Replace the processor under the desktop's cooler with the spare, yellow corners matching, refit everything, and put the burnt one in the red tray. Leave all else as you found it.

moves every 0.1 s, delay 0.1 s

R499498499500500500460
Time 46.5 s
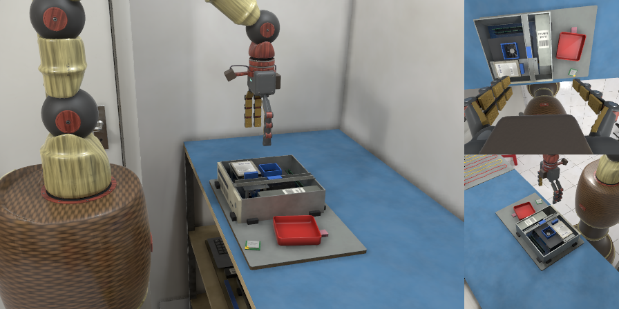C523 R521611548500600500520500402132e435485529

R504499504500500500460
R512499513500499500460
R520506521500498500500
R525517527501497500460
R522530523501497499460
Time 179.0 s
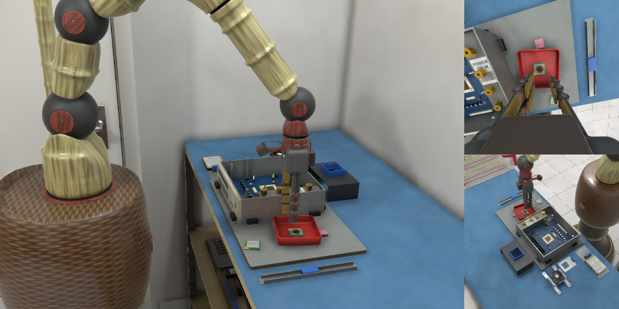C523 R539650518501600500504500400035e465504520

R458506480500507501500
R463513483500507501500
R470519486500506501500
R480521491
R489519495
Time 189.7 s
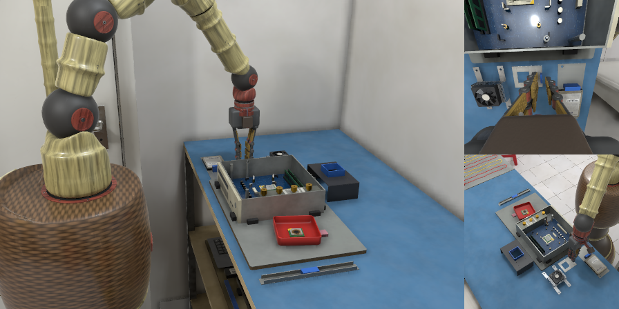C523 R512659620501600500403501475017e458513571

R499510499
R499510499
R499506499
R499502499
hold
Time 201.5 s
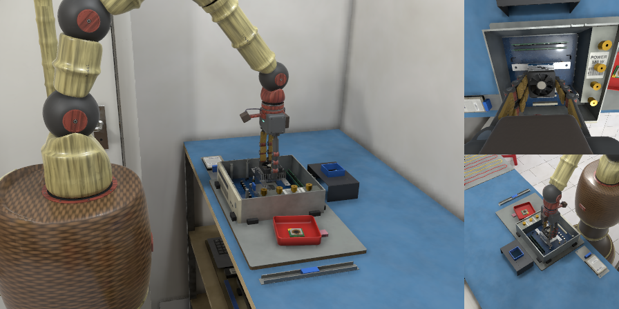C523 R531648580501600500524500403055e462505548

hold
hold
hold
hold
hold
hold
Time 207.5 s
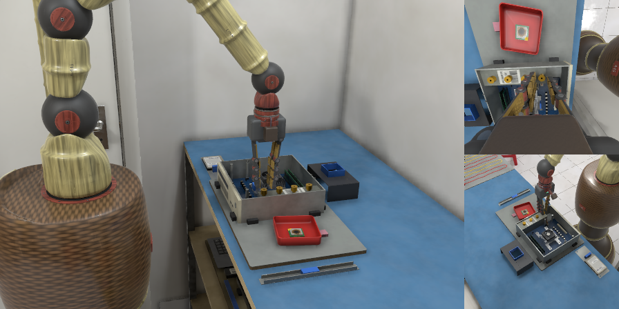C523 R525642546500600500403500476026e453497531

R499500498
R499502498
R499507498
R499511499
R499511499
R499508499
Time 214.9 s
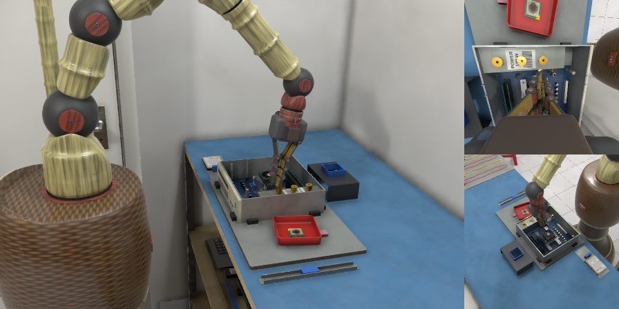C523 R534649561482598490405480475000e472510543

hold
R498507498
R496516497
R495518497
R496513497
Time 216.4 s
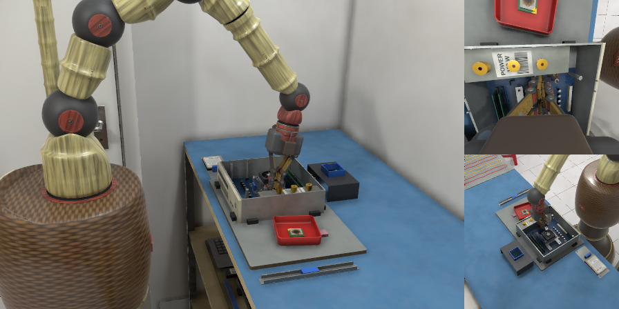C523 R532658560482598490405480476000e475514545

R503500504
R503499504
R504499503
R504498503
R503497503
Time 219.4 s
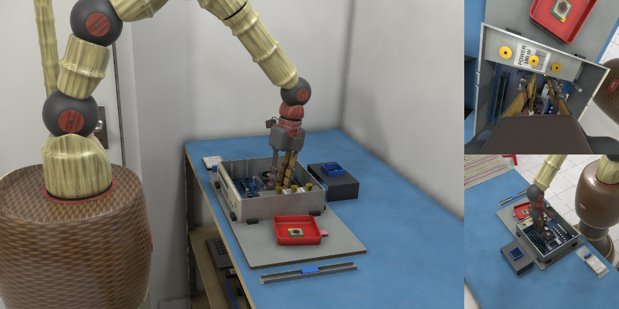C523 R535655560485598491418483445027e474512543

R499501498496508506500
R497503498497505504500
R497505497
hold
R498500498
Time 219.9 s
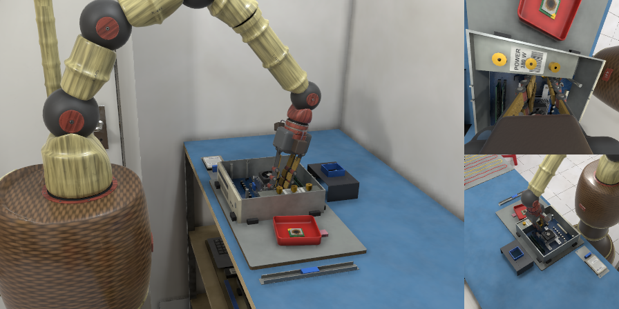C523 R535657559475596488415473455027e479517545

hold
hold
hold
hold
R498499499
hold
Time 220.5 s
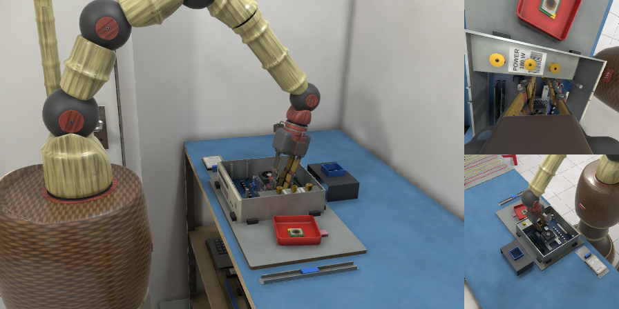C523 R535657559476596488415473455027e479517545

R497499499
R498499498
R498499498
hold
hold
R499500499
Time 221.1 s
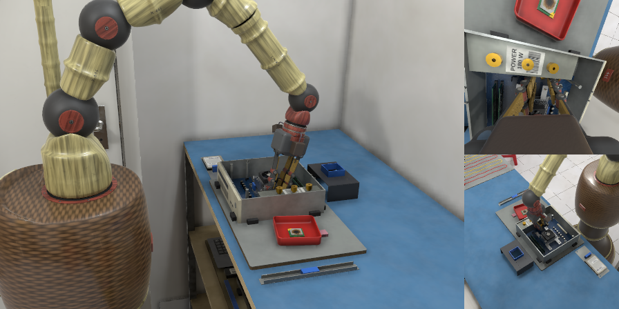C523 R534658559476596488415473455027e479517545

R499502499
R499503499
R499502499
R499501499
hold
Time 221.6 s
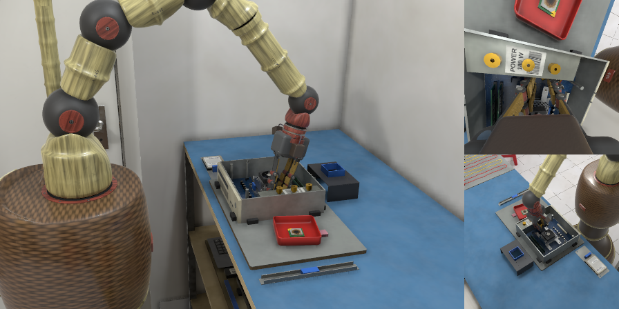C523 R534659559476596488415473455027e479518545

hold
R500499500501494499500
R500499501501488498500
R499499500501490498500
R499500499
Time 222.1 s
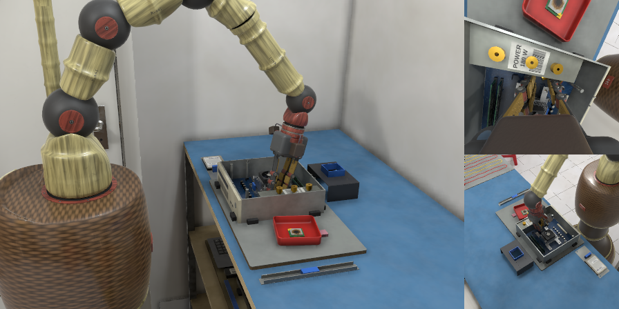C523 R534659559479597486420474446027e479517546

hold
hold
R500500499500500500483
hold
hold
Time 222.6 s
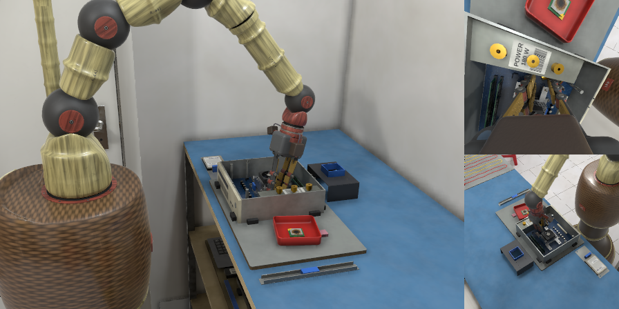C523 R534659559479597486421474445027e478517546

hold
hold
hold
hold
hold
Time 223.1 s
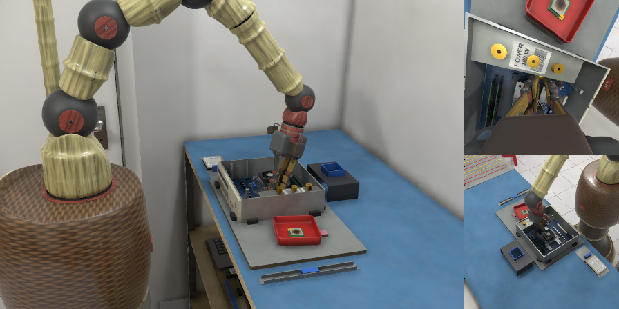C523 R534659559479597485421474445012e478517546

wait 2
R499498499
R500496500
R500494502
R501493504
R502494505
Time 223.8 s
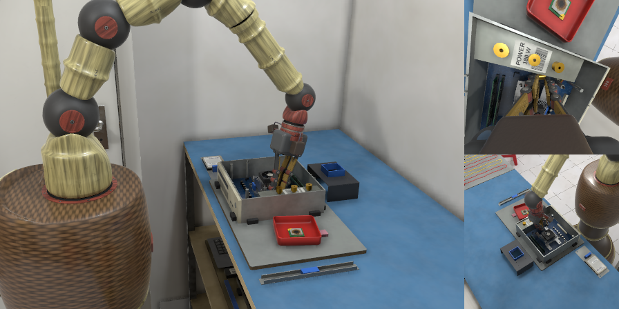C523 R534658560479597486420475445012e478517546

R502495505
R501497503
R500498500
hold
hold
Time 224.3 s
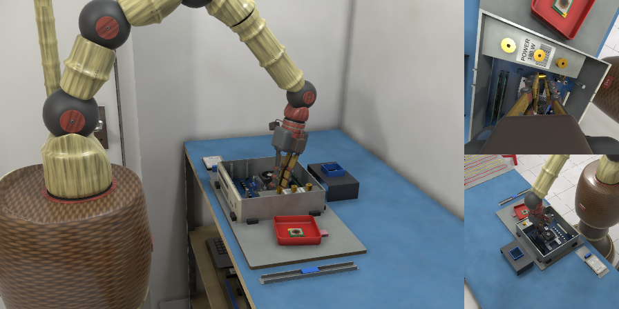C523 R535657562479597486420475445012e478517547

R499494499
R499490499
R499486499
R499483499
R500478499
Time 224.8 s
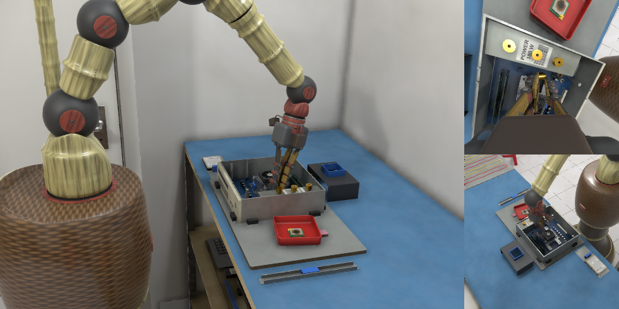C523 R535653562479597486420475445012e476515547

R499473498
R497467495502494500500
R494465492505486500500
R490471489507477499500
R488481486508472499500
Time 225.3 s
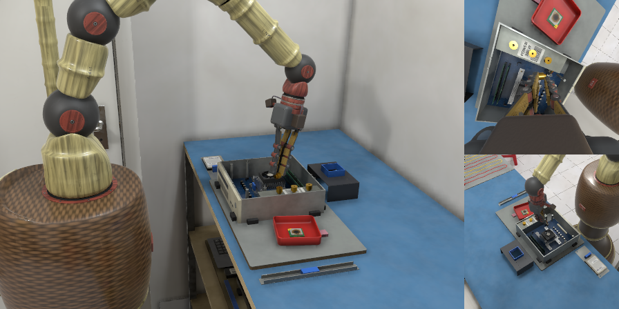C523 R534638560482598488429478433012e469506543

R488490485508470498500
R489495485508469498500
R488498485507468497500
R487500484507469497500
R487503484506469496500
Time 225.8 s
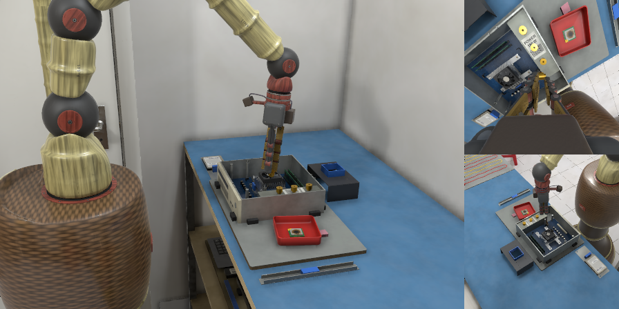C523 R528635553492600494477493403012e457498536

R488507485505469496500
R489516487504473496500
R492522490502479497500
R495519494501488498500
R498509498
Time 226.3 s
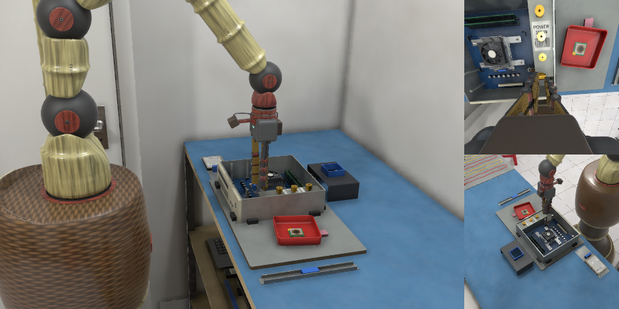C523 R522643546500600500524500403012e452497532

R498502499
hold
hold
R499499499
R500501499
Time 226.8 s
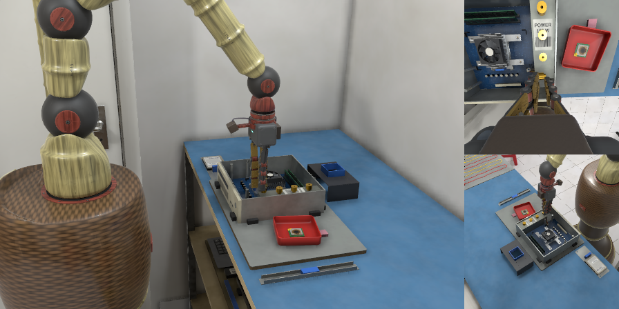C523 R522644546500600500525500403012e453498532

R500502499
R499501499
R499501499
R499501499
R499498499
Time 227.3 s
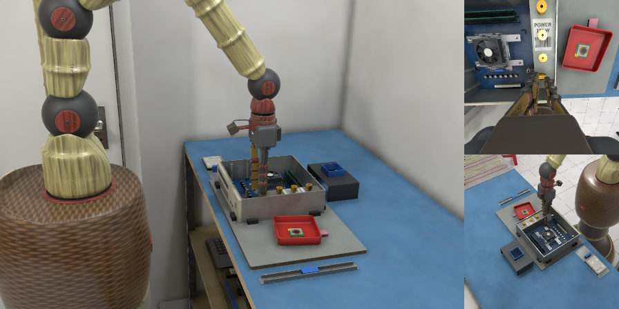C523 R522646546500600500525500403012e453498532

hold
hold
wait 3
R499499499
R499500499500500500510
hold
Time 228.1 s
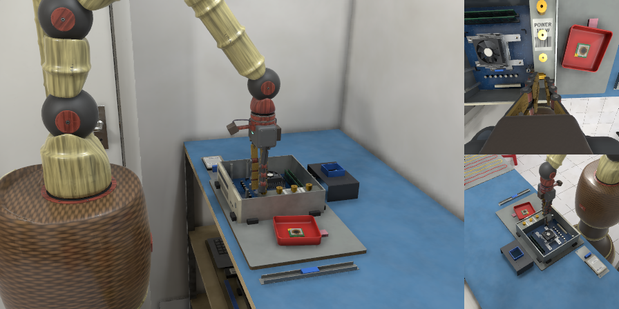C523 R522646546500600500525500403012e453498532

hold
hold
hold
hold
R499497499
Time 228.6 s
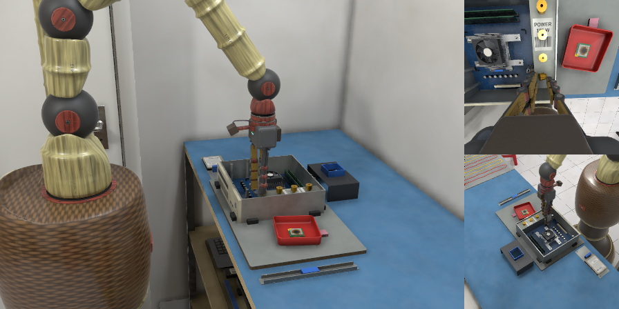C523 R522646546500600500525500403022e454498532

R499494499
R499491499501502500500
R500489499501514500500
R501489498500527500500
R502491498500533500500
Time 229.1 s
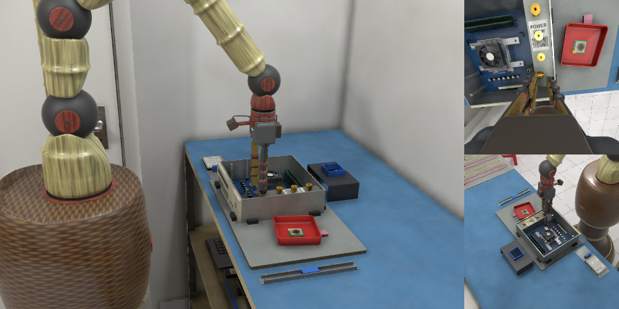C523 R522643546500600501511501401022e452497532

R502495498500535500500
R502497498500536500500
R501498498500536500500
R501498498500535500500
R501499498500535500500
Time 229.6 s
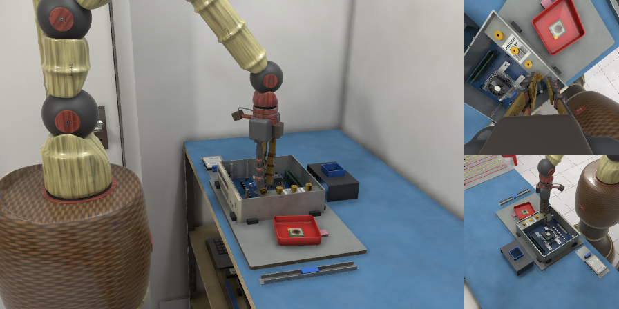C523 R524641546500600500448500415022e452496531

R502499498500536500500
R502500498500536500500
R502501499500535499500
R501502499500532499500
R500501499500520500500
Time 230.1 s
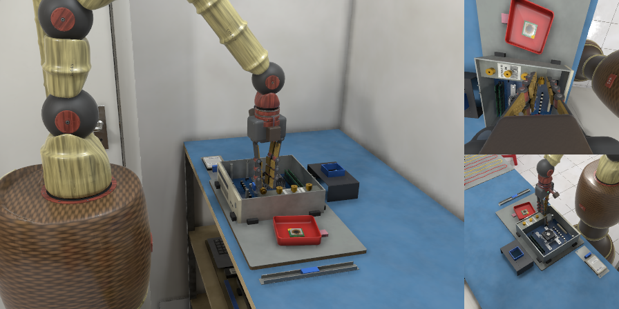C523 R525642545501600500407501464022e453497531

hold
hold
hold
R498500500
R497502501501500499500
R497506501
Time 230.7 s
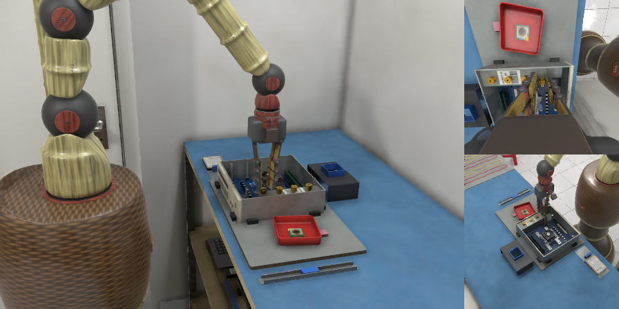C523 R525643546501600500403501475022e453497531

R499510500
R499511499
R499509499
R500503499500500500500
hold
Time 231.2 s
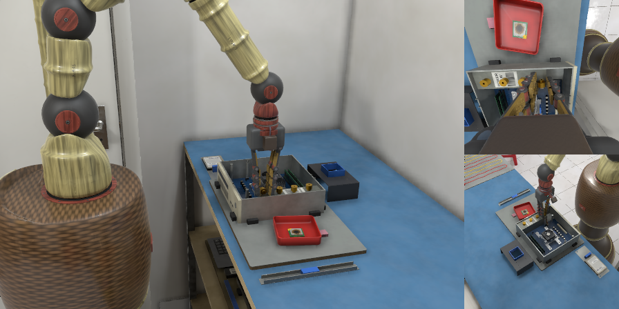C523 R525648546501600501403501475022e456500532

R499498499
R499499499500500500490
hold
hold
R499498499
